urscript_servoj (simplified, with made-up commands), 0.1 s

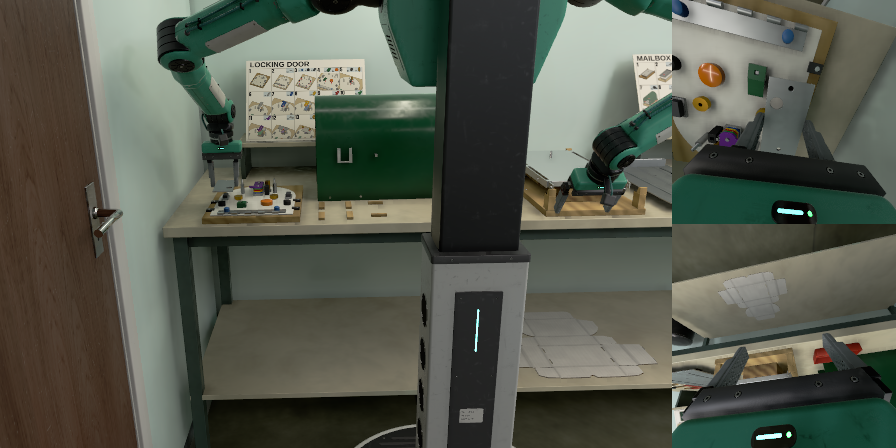R joints -17 75 -70 130 -41 -59 108, 200 -341 94, 59 0 -81, 0 100 0, 110. L joints 50 62 -80 68 81 -59 10, 549 576 81, 0 0 -100, -4 100 0, 57. Torso joints 901. Base. Camera -1178 272 532, 95 -1 -32, -2 -100 -1
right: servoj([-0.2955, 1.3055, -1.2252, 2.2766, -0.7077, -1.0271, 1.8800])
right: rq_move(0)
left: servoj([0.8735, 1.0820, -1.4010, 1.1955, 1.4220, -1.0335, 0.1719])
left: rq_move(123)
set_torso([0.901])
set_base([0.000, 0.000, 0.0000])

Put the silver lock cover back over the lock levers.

right: servoj([-0.2945, 1.3055, -1.2246, 2.2762, -0.7053, -1.0258, 1.8789])
left: servoj([0.9160, 1.0460, -1.4096, 1.1911, 1.4088, -1.0732, 0.5896])
left: rq_move(150)
set_base([0.000, 0.000, -0.0003])
